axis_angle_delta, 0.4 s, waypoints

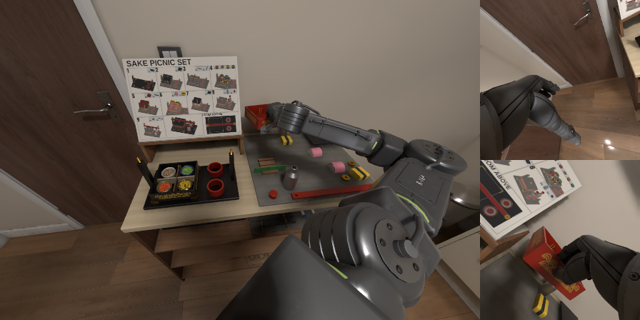R 449 -527 1018, 35 -41 -84, 76 -40 51, 2, tips 12 32 103, 19 46 105, 5 48 105, -8 34 48, -18 35 43. L 429 341 1163, 0 0 -100, -100 0 0, 81, tips 13 10 103, 18 -89 104, 3 -90 105, -11 -90 102, -24 -88 86. Base. Head -42 43. Camera 114 -57 1330, 54 -50 -68, -67 -74 0

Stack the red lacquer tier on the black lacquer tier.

right position: -3.5 1.2 8.9; rotation: -0.01 0.14 0.99 14.0; gripper: 0.0; thumb: 0.3 1.4 -0.5; index: -0.1 -0.6 -0.3; middle: -0.1 -0.9 -0.4; ring: 0.0 0.1 -0.1; little: 0.0 0.0 0.0
left position: 0.0 0.1 0.0; rotation: -0.48 -0.88 0.00 0.1
base: 0.0 0.0 0.0
head: 0.1 0.0
